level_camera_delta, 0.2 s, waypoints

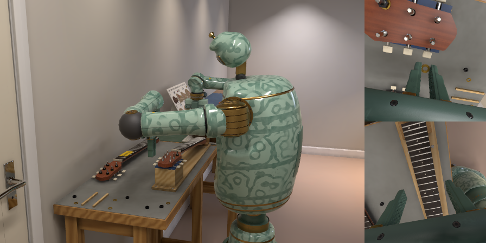R 76 444 1963, 0 100 0, 96 0 -27, 70. L -118 470 1505, -1 100 0, -29 0 -96, 15. Base. Camera 606, 0 22 98, 100 -1 0

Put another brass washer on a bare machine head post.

R500500500500500500500 L535477537500452499486 B500500500
